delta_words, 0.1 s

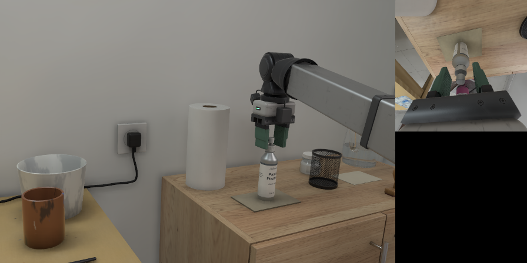R 194 231 955, 0 100 0, 87 0 49, 46. Camera 385, 1 22 98, 100 -5 0

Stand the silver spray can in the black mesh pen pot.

R down 8 near 1 tipaway 0
